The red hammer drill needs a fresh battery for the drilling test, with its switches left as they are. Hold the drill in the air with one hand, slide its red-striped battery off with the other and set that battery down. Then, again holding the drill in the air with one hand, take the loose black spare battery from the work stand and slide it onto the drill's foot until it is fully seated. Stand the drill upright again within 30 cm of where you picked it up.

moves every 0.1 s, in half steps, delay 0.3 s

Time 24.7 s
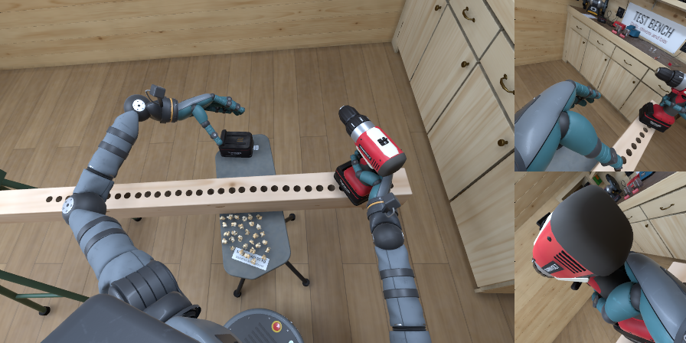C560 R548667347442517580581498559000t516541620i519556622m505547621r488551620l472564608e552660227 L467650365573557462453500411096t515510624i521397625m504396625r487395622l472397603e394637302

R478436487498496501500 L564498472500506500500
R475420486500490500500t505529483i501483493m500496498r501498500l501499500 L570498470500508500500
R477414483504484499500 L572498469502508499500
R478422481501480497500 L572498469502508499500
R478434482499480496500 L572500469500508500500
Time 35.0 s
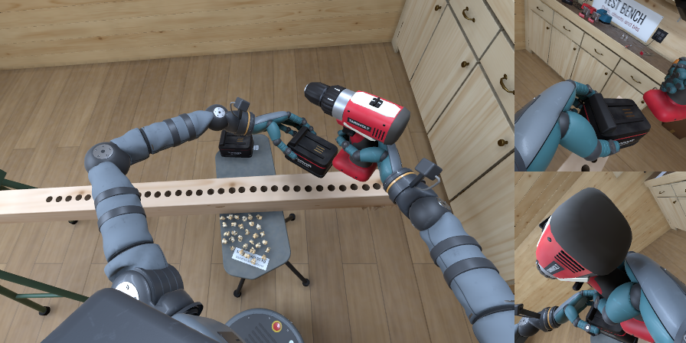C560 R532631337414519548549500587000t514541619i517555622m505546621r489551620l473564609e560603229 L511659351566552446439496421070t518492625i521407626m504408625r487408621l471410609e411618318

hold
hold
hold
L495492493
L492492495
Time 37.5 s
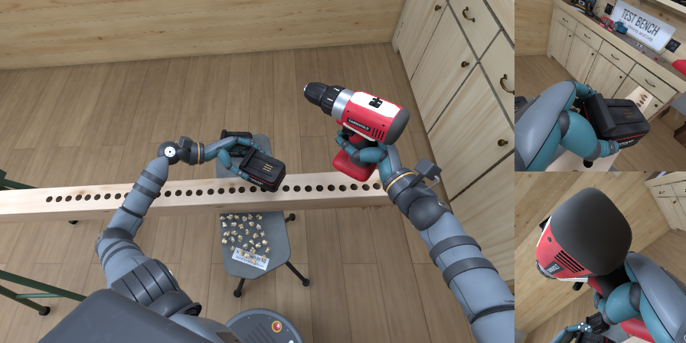C560 R532631337414518548549500587000t514541619i517555622m505546621r489551620l473564609e560603229 L481676348576548456449503414070t517492625i521407626m504407625r487408621l471410609e401667289

L529504485501502497500e539524500
L519500489501502497500e529516502
L509496490e517508504
hold
L499494496
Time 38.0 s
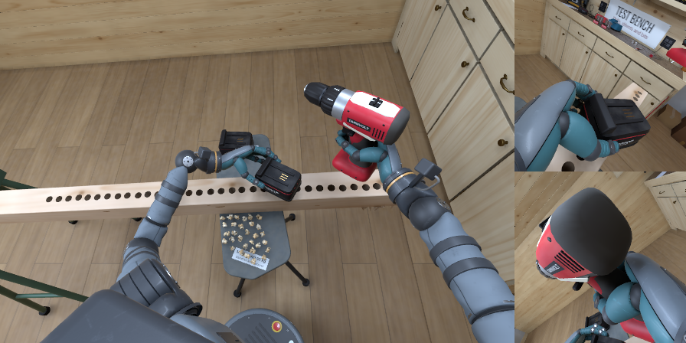C560 R532631337414519548549500587000t514541619i517555622m505546621r489551620l473564609e560603229 L491680344575548455446504416070t517492625i521407626m504407625r486408622l471410609e411676287

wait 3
Lm500516498r501507500l501500500
L499496496
L499496496499500498500
hold
hold
L500514496499498498500
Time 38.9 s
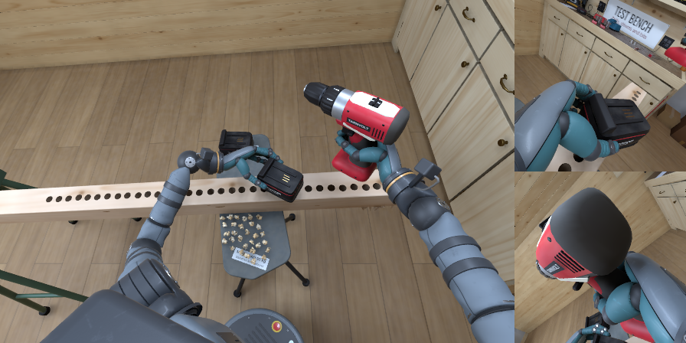C560 R532631337414519548549500587000t514541619i517555622m505546621r489551620l473564609e560603229 L491680343575548455446505416070t517492625i521407626m503407625r487408622l471409609e412676287

L500532496
L500538496497500499500
L499530496
L499522496
L498516494t502461492i500519501m500512499r501506500l500501500
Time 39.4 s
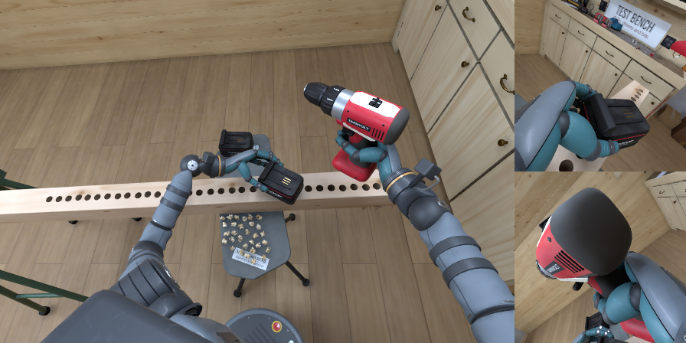C560 R532631337414518548549500587000t514541619i517555622m505546621r489551620l473564609e560603229 L492686343575547455447504415070t517492625i521407626m503408625r487408622l471409609e413678285

L498506494t501486499i500506501m500504500r500502500
L499504496t500501500i500499500m500499500r500499500l500499500
L499504496500500500500i500499500m500499500r500499500l501501500
Lt499501500i500498500m500498500r500498500l500498500
Lt499501499i500498500m500498500r500497500l500497499
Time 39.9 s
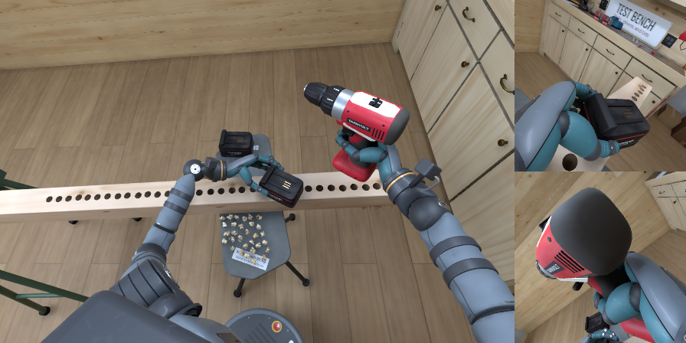C560 R532631337414518548549500587000t514541619i517555622m505546621r489551620l473564609e560603229 L492690343576547455447504415072t518494625i521406626m503407625r487407621l471409609e415679284

Lt499504499i500495500m500495500r500494500l500495498
Lt498512498i500491498m500490500r500491500l500492496
Lt498516498i499492497m501490500r501492500l500490495
Lt498512499i499495498r501493500
L496494495t499505500
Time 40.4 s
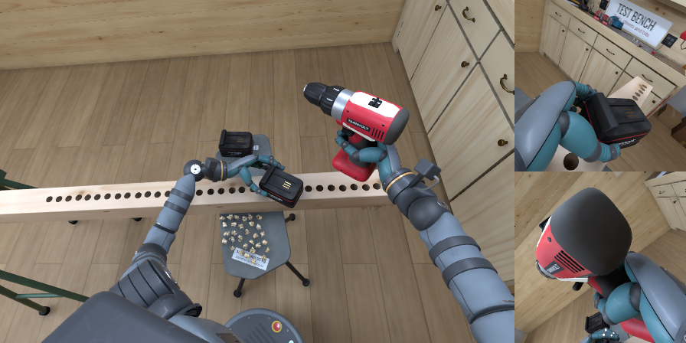C560 R532631337414518548548500587000t514541619i517555622m505546621r489551620l473564609e560603229 L491691344576547455447504415087t517500624i522396625m503400625r487400622l472404606e415679284

L486482503
L474468512t500499501l500501500
L466460517i501500500r500501500
L463458520500498500500i500501500m500502500r500502500
L459462526501496502500
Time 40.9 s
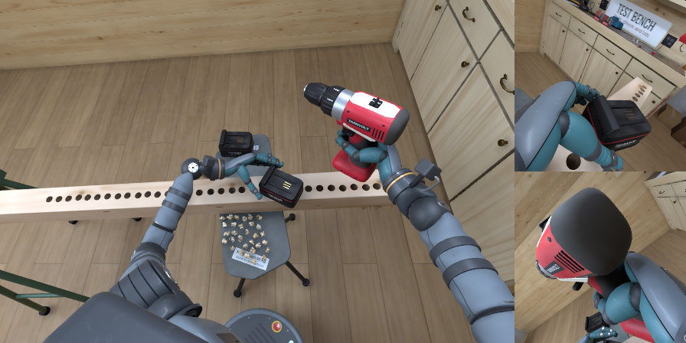C560 R532631337414518548549500587000t514541619i517555622m505546621r489551620l473564609e560603229 L489687345576547455447504415096t515512623i521393624m504394625r488393622l472397603e413677286

L452472533502494506500
L450488542504488509500
L449504551502484512500
L448512554503482514500
L448512554504482516500i501497499
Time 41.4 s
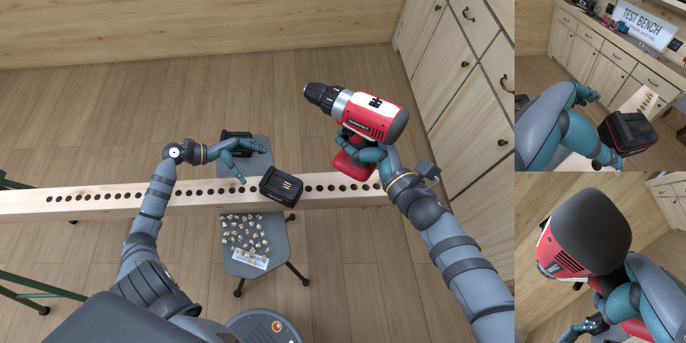C560 R532631337414518548549500587000t514541619i517555622m505546621r489551620l473564609e560603229 L476680355576551460452503413096t515511623i521398625m504396625r488395622l472397603e409672291

L449512553504482516500
L450512555505482513500i500498499
L449512553505482513500
L449514553503482514500
L449514553504480516500
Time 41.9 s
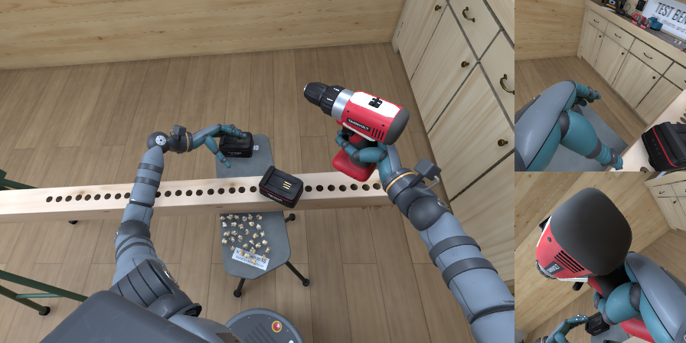C560 R532631337414518548549500587000t514541619i517555622m505546621r489551620l473564609e560603229 L462684372574562474467500406096t515511623i521399626m504396625r488395622l472397603e407666296

L451512552504482516500
L452510550503482514500
L456510547504484511500
L466508534504488509500
L479504518503492507500
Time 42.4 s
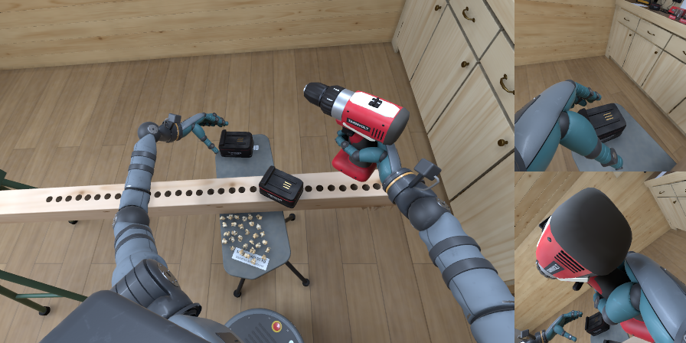C560 R532631337414519548549500587000t514541619i517555622m505546621r489551620l473564609e560603229 L448689389569572488484499401096t515511623i521401626m504396625r488395622l472397603e408659304

L491500504
L498496494501498502500
hold
hold
hold
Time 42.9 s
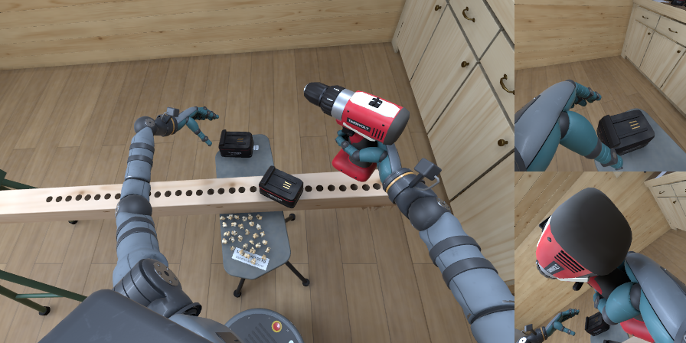C560 R532631337414518548549500587000t514541619i517555622m505546621r489551620l473564609e560603229 L443691395565576494490500400096t515511623i521401626m504396625r488395622l472397603e410656307

hold
L502498493
L504498492
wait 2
L508516493
L518534491
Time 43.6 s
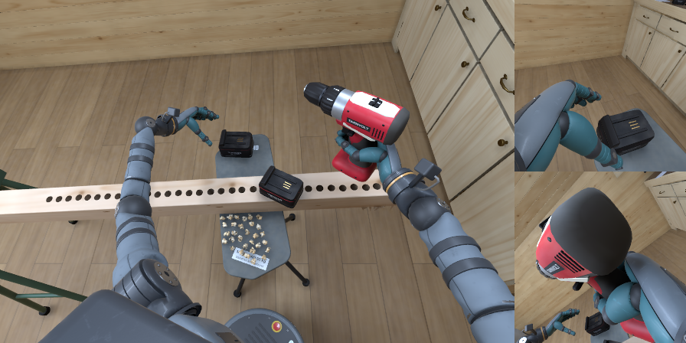C560 R532631337414518548549500587000t514541619i517555622m505546621r489551620l473564609e560603229 L443691395565576494490500400096t515511623i521401626m504396625r488395622l472397603e410656307

L524542491
L523542493
L519538493
L516530492t500499500i500497499m500501500r500501500l500501501
L514526493
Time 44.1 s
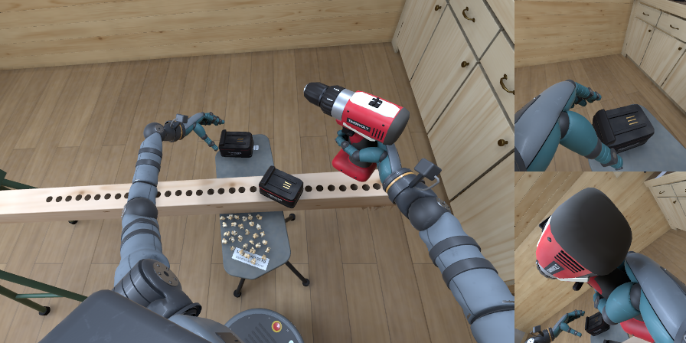C560 R532631337414518548549500587000t514541619i517555622m505546621r489551620l473564609e560603229 L448700395565576494490500400096t515511623i521401626m504396625r488395622l472397603e414660307

L512524491t500497501i500498499m500503500r500502500l500502501
L512522491r500502500l501502501
L510520492
L507512491i501497499l500499500
Li501496498
